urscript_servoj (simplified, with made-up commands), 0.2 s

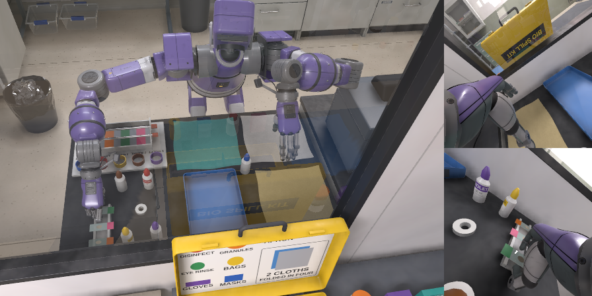R joints 92 81 -57 88 78 -50 11, 567 -492 8, 2 0 -100, 100 -6 2, 22, tips 17 21 106, 17 72 107, 6 44 74, -10 40 66. L joints 149 36 -77 105 79 -97 67, 546 88 262, 0 0 -100, -100 0 0, 96, tips 15 12 123, 21 -106 124, 4 -106 125, -13 -107 122. Torso joints 236. Base. Camera 1295 -255 1169, -63 14 -76, 16 99 5
right: servoj([1.6100, 1.4165, -0.9953, 1.5295, 1.3649, -0.8712, 0.1956])
right: rq_move(197)
right: set_thumb([0.017, 0.021, 0.106])
right: set_index([0.017, 0.072, 0.107])
right: set_middle([0.006, 0.044, 0.074])
right: set_ring([-0.010, 0.040, 0.066])
left: servoj([2.6092, 0.6350, -1.3422, 1.8315, 1.3811, -1.6904, 1.1610])
left: rq_move(0)
left: set_thumb([0.015, 0.012, 0.123])
left: set_index([0.021, -0.106, 0.124])
left: set_middle([0.004, -0.106, 0.125])
left: set_ring([-0.013, -0.107, 0.122])
set_torso([0.236])
set_base([0.000, 0.000, 0.0000])

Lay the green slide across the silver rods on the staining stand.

right: rq_move(216)
right: set_thumb([0.018, 0.026, 0.106])
right: set_index([0.018, 0.067, 0.108])
right: set_middle([0.006, 0.043, 0.073])
